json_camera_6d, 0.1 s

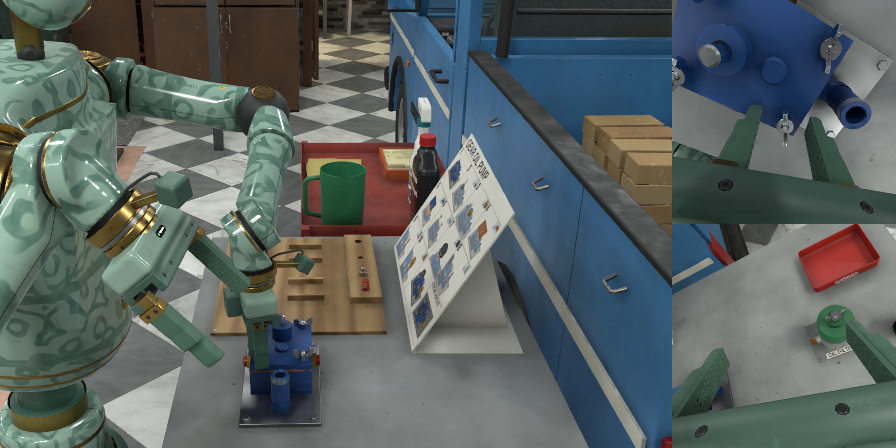R -114 92 825, 67 68 30, -12 50 -86, 110. L -121 198 1268, 1 91 42, 28 40 -87, 42. Base. Camera 763, 1 -92 -40
{"right": {"position": [-0.114, 0.092, 0.825], "rotation": [0.729, -0.540, -0.421, -0.122, 0.503, -0.856], "gripper": 0.110}, "left": {"position": [-0.121, 0.198, 1.268], "rotation": [0.959, -0.127, 0.255, 0.285, 0.396, -0.873], "gripper": 0.042}, "base": [0.000, 0.000, 0.000]}

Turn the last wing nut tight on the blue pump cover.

{"right": {"position": [-0.114, 0.092, 0.825], "rotation": [0.729, -0.540, -0.421, -0.122, 0.502, -0.856], "gripper": 0.110}, "left": {"position": [-0.121, 0.198, 1.267], "rotation": [0.694, -0.310, 0.650, 0.720, 0.284, -0.633], "gripper": 0.042}, "base": [0.000, 0.000, 0.000]}
